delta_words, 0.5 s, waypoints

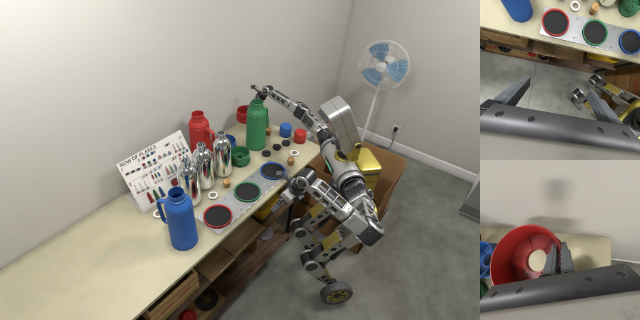R 61 1160 1962, -59 77 25, 38 0 92, 5. L 180 994 916, -31 91 29, 68 0 73, 110. Base. Camera 2106, 0 64 77, 100 0 0

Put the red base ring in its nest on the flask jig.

R left 61 up 118 near 62 ccw 7 close 5 L right 0 B500500500
